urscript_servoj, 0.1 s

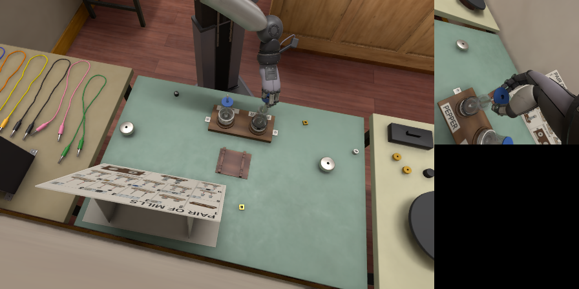R joints 141 39 36 117 77 57 -87, 513 -156 222, 0 0 -100, 94 -34 0, 34, tips 13 14 105, 20 61 105, 5 61 105, -8 31 51. Torso joints 807. Base. Camera 849 -522 897, -36 20 -91, 46 89 2
servoj([2.4655, 0.6859, 0.6201, 2.0340, 1.3413, 0.9881, -1.5127])
rq_move(148)
set_thumb([0.013, 0.014, 0.105])
set_index([0.020, 0.061, 0.105])
set_middle([0.005, 0.061, 0.105])
set_ring([-0.008, 0.031, 0.051])
set_torso([0.807])
set_base([0.000, 0.000, 0.0000])

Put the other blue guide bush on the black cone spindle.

servoj([2.4442, 0.6800, 0.6121, 2.0345, 1.3136, 0.9761, -1.4870])
rq_move(195)
set_thumb([0.014, 0.025, 0.103])
set_index([0.019, 0.057, 0.104])
set_middle([0.005, 0.057, 0.104])
